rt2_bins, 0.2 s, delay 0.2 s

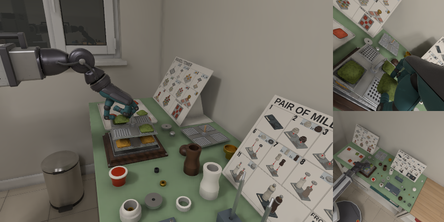R 628 222 139, -4 -3 -100, 97 25 -4, 18, tips 17 21 106, 17 75 105, 7 32 70, -8 28 65, -17 31 57. Base. Camera 744 -416 452, 6 92 -40, 100 -4 4

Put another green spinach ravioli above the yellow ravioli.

0 128 128 126 128 128 128 248 128 128 128 128 128 128 128 128 128 128 128 128 128 128 128 128 128 128
